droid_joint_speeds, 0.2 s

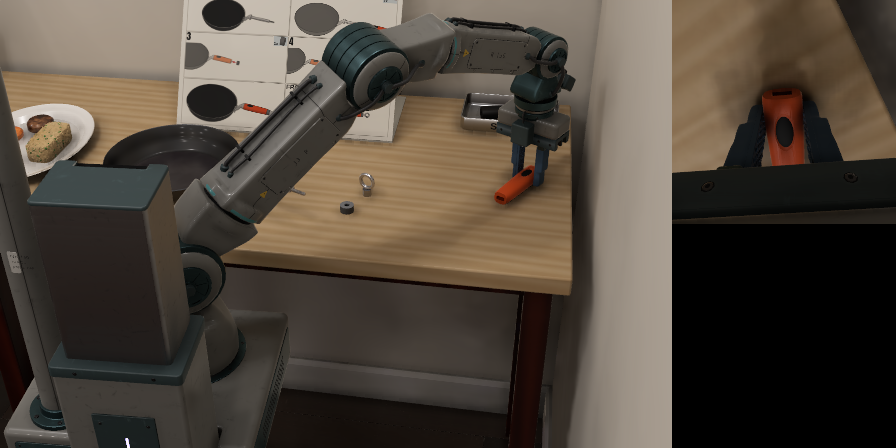R joints 61 45 16 65 -12 72 166, 447 -504 875, 0 0 -100, -53 -85 0, 30. Torso joints 381. Base. Camera -997 -391 1723, 82 13 -55, 13 -99 -3

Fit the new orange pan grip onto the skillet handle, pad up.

[0.00, 0.00, 0.00, 0.00, 0.00, 0.00, 0.00, 1.00, 0.000, 0.000, 0.000, 0.00]
